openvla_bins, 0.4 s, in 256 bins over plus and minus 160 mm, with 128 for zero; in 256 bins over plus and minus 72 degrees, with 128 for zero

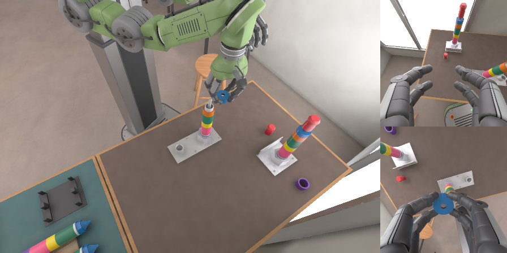R 101 -96 610, 0 56 83, -96 23 -16, 15, tips 19 -16 146, 18 15 146, -18 17 146, -18 -17 146. L 234 -298 729, 39 86 33, -80 49 -34, 44, tips 18 30 147, 18 -30 146, -18 -30 146, -18 30 147. Camera 747, 1 -55 -83

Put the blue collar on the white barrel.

106 122 141 128 117 111 0 128 127 128 128 129 129 128 129 129 128 126 128 128 128 128 128 128 128 90 128 128 128 128 128 128 128 128 128 128 128 128
